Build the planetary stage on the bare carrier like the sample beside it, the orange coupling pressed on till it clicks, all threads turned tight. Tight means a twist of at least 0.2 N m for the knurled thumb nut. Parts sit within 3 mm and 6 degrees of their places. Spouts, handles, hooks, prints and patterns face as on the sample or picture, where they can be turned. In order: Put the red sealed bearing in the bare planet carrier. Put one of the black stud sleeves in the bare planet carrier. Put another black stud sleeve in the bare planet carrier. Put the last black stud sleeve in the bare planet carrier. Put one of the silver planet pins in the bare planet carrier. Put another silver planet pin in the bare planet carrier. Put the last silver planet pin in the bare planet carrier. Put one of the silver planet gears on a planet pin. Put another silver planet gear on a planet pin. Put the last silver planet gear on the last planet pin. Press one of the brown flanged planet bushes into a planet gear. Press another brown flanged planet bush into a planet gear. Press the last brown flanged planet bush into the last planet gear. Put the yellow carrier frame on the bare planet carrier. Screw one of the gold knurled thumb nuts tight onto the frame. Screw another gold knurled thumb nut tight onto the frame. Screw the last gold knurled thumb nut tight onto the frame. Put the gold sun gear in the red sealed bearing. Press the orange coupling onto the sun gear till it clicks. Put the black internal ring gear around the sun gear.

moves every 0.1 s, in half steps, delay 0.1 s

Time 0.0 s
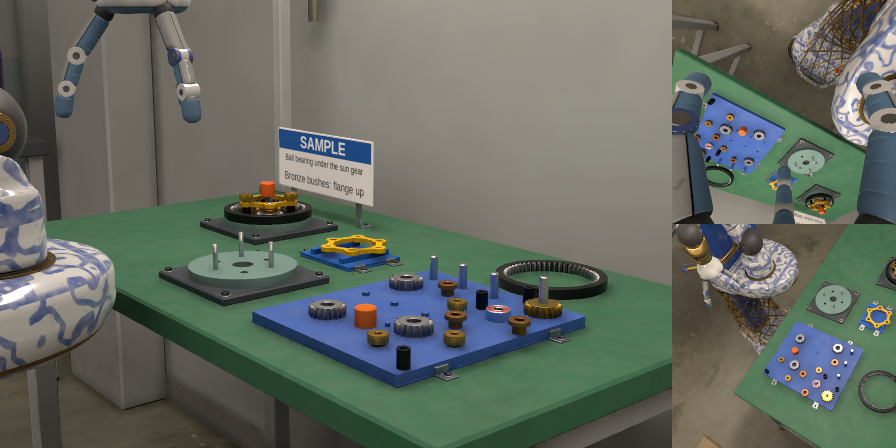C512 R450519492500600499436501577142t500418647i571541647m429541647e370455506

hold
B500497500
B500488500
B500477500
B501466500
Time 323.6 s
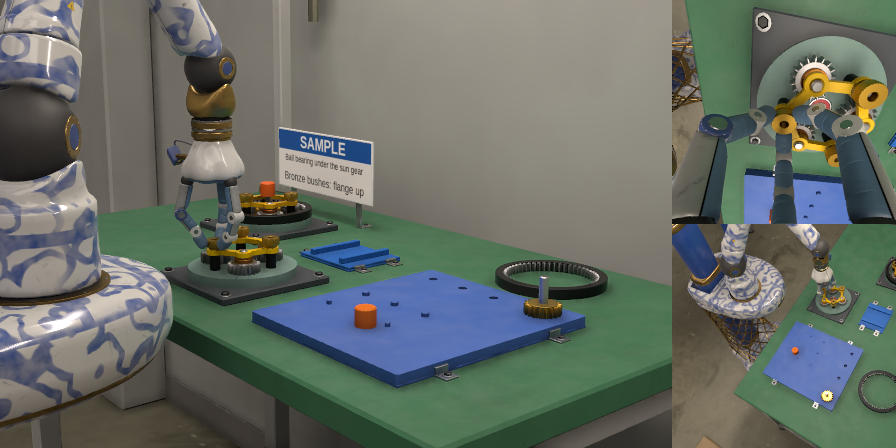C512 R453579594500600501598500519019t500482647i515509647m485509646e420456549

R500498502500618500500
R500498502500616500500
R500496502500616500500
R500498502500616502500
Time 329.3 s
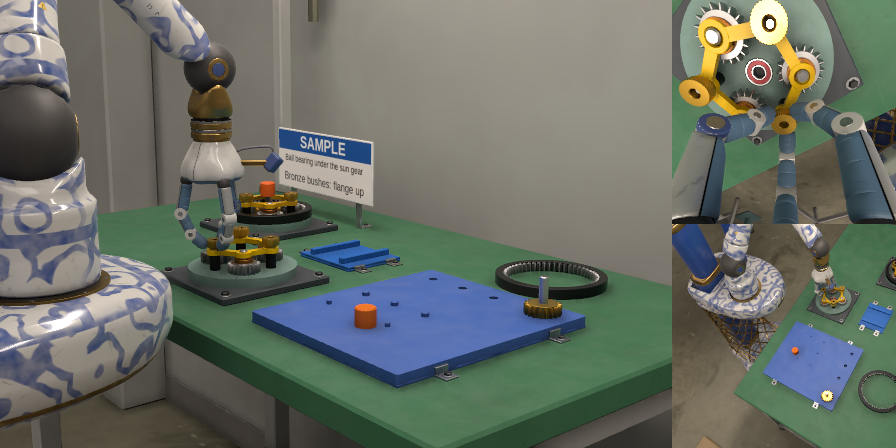C512 R453579594500600501452500413019t500482645i517505646m488512646e402462559

R500498500500508500500t501520489i466495481m519475482
R500498500500508500500
R500498500500508500500t501520489i466496480m519475481
R500498500500508500500
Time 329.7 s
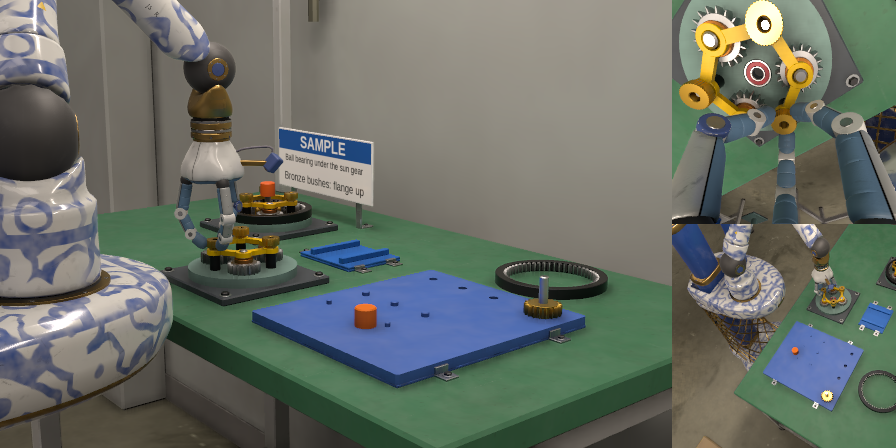C512 R453579594500600500448500415019t500482645i517506646m487511646e402463560

R500498500500508500500
R500498500500508500500t501520489i466496480m520474481
R500498500502508500500
R500498500502508500500
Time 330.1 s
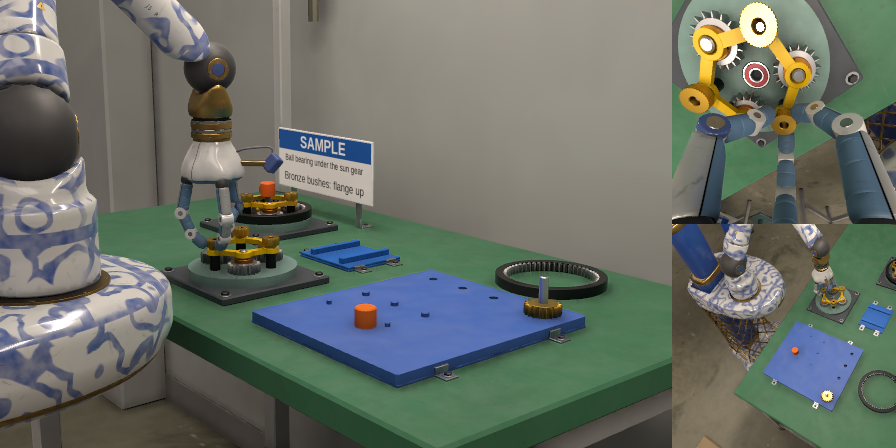C512 R453579594500600500444500417019t500482645i517506646m486511646e401463560

R500498500500508500500
R500500500500498500500t501520489i466497480m519473480
hold
hold
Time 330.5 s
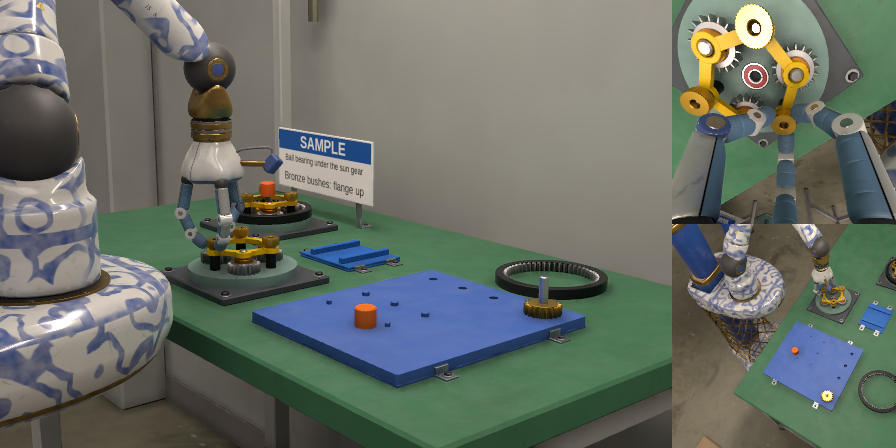C512 R453579594500600501443501418019t500482645i516507646m486510646e401463560

hold
hold
R500498500t501513494i482493490m516488490
R502496500t500503499i509493504m502499500
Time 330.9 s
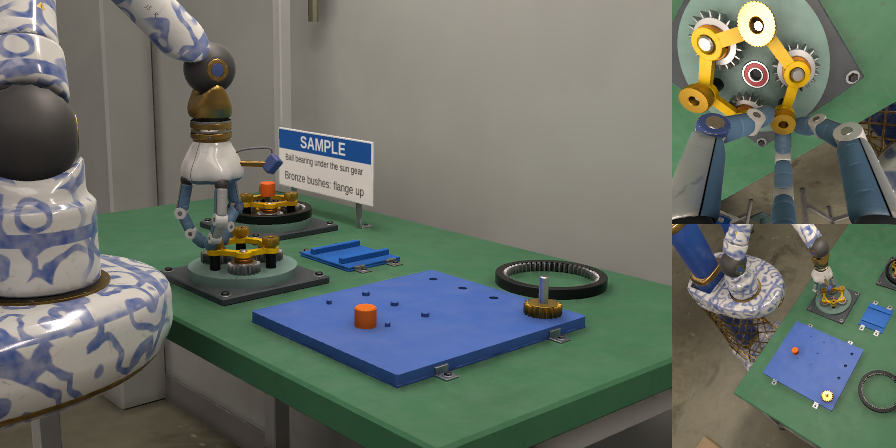C512 R453579594500600501444501417019t500482645i499517640m485507645e401463560

R503492494t500498500i525497512m498509503
R505488495t500498500i525498511m497508502
R507478495t500498500i523498509m497506501
R508470497t500499500i519497506m497504501
